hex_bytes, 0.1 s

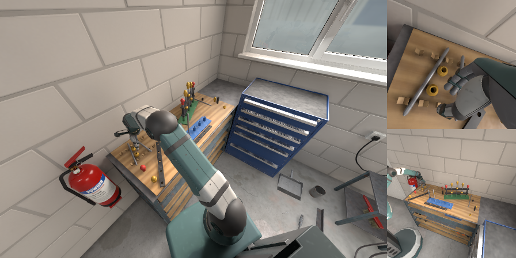R -369 675 515, 11 91 -39, -44 40 80, 29, tips 15 22 125, 23 66 126, 7 66 125. Base. Head -25 45. Camera 776, 0 71 71, 100 0 0

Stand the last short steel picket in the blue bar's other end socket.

7D18417F78268748C1C267F481980D80082980080081F80D800800800800800
